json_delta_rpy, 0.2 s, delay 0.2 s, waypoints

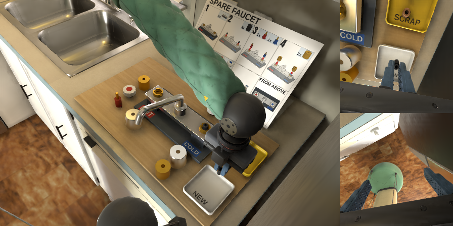R 468 -277 981, 0 0 -100, 0 -100 0, 110. L 744 -210 1002, 0 0 -100, 22 -98 0, 10. Base. Camera 451 -398 1575, 37 54 -75, 85 -53 3

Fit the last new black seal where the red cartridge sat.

{"right": {"position": {"x": 0.5, "y": -0.1, "z": -0.4}, "rotation": {"roll": -0.1, "pitch": -0.1, "yaw": 0.0}}, "left": {"position": {"x": 57.6, "y": 58.4, "z": 39.3}, "rotation": {"roll": 0.1, "pitch": 0.1, "yaw": 0.2}, "grip": 0.08}, "base": {"forward": 0.0, "left": -0.1, "turn_left": 0.0}}
